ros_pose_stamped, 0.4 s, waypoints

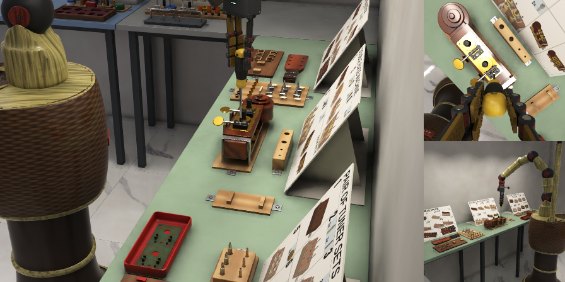R 555 -139 278, 1 0 -100, 46 -89 1, 31. Camera 243 -1487 779, 15 87 -47, 98 -17 0
pose: {position: {x: 0.5546, y: -0.1386, z: 0.2784}, orientation: {x: 0.971, y: 0.238, z: 0.006, w: 0.004}}
gripper: {position: 0.0308}

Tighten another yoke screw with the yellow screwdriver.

pose: {position: {x: 0.5546, y: -0.1390, z: 0.2757}, orientation: {x: 0.973, y: -0.229, z: 0.009, w: 0.004}}
gripper: {position: 0.0218}
